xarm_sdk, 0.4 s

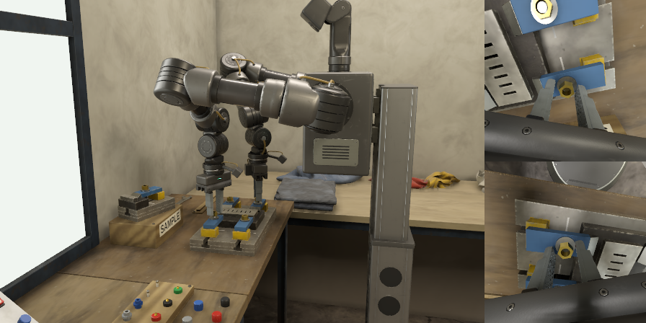R 317 -100 104, 1 0 -100, -37 93 0, 30. L 416 81 104, 0 0 -100, 45 89 0, 30. Base. Camera -6 1362 542, 24 -95 -21, -97 -25 -1
right.set_servo_cartesian([316.8, -100.3, 104.2, 180.0, 0.4, -158.2])
right.set_gripper_position(231)
left.set_servo_cartesian([416.2, 80.7, 103.6, 179.9, 0.2, 153.2])
left.set_gripper_position(231)
base.move(0.0, 0.0, 0.0)

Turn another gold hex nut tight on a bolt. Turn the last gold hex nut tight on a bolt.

right.set_servo_cartesian([316.6, -99.7, 103.3, 180.3, 0.2, -102.5])
left.set_servo_cartesian([416.5, 81.4, 102.9, 180.3, 0.3, 208.9])
